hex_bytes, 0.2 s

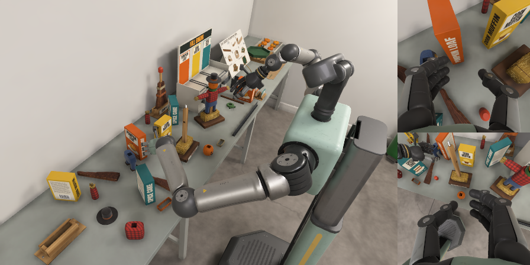R 230 712 1179, -61 79 5, 14 5 99, 22, tips 0 -21 145, 23 19 146, 0 19 146, -23 19 146. L -172 961 1031, -38 69 62, 90 11 43, 57, tips 0 38 145, 23 -37 147, 0 -36 147, -23 -36 147. Base. Camera 1095, 4 63 77, 100 -6 0

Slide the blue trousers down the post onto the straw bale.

800800800800800800D1F8008008008008008008008008008008008007ED5D8816A747EC6278E7800800800800800800800800800800800800800800800
